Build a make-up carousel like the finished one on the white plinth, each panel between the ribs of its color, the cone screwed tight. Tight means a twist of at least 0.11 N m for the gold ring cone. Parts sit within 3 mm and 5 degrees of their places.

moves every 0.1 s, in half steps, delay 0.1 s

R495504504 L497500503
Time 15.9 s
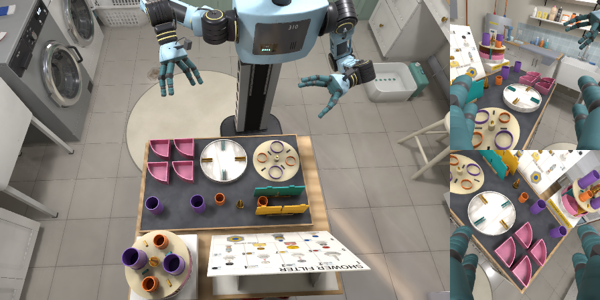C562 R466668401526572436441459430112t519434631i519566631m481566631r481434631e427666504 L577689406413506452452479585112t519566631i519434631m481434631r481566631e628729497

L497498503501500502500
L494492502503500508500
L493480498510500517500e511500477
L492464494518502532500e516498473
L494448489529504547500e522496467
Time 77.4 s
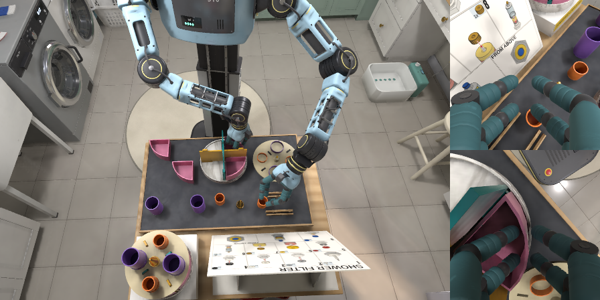C562 R513740390500600500565501576013t519486631i519515631m481514631r481486631e442665412 L536715324448571453433500574014t518515631i519485631m481485631r481515631e592666421

R498484502
R498462502
R496430500
R490404497
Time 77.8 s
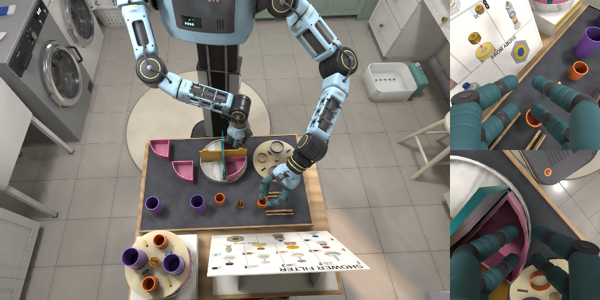C562 R512736390500600499565501576014t519485631i519515631m481515631r481485631e441664411 L536715324448571453433500574014t518515631i519485631m481485631r481515631e592666421

R473392488
R452394476
R423418459500502500500
R400448445e413464481
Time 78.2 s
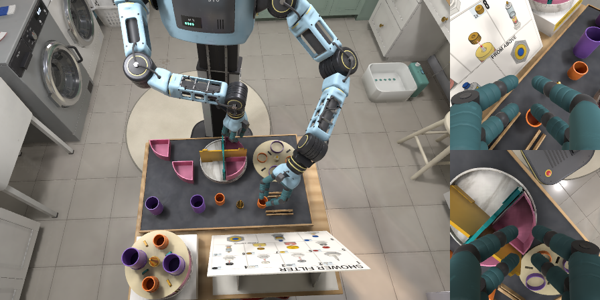C562 R508719387500600499565501576014t519485631i519515631m481515631r481485631e435658407 L536715324447571453433500574014t518515631i519485631m481485631r481515631e592666421

R381482434
R374506427
R370522427502502500500
R370526427
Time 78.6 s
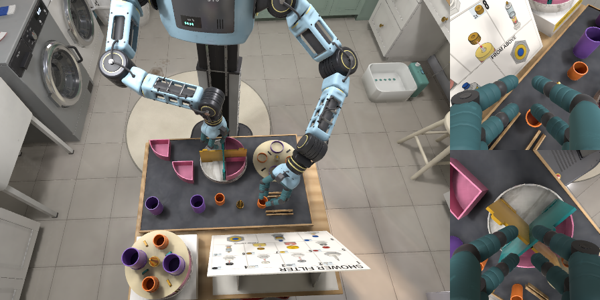C562 R488715376501600499565500576014t519485631i519515631m481515631r481485631e419654405 L536715324448571453433500574014t518515631i519485631m481485631r481515631e592666421

R372532429
R377538431500502502500
R389552440
R402566448
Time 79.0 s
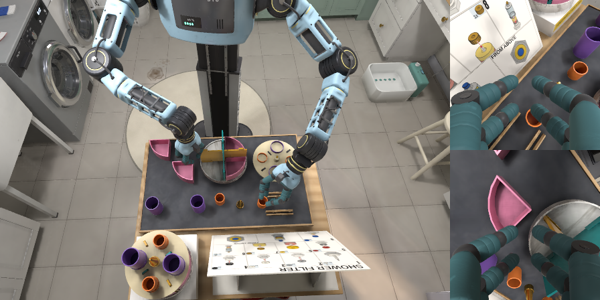C562 R467721363500600500566500575014t519485631i519515631m481515631r481485631e406654407 L536715324448571453433500574014t518515631i519485631m481485631r481515631e592666421

R429572464
R454570478
R479552492
R492530497
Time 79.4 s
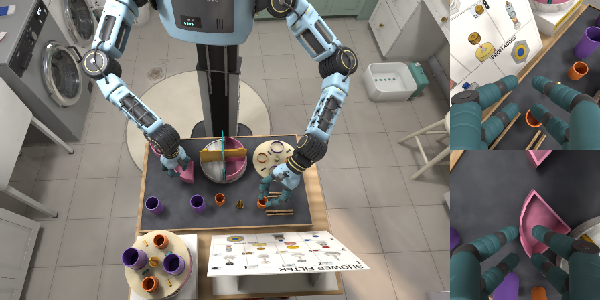C562 R455732357500600501567499575014t519485631i519515631m481515631r481485631e404657410 L536715324448571453433500574014t518515631i519485631m481485631r481515631e592666421

hold
hold
hold
R498512502500506500500
R498526502500510500500
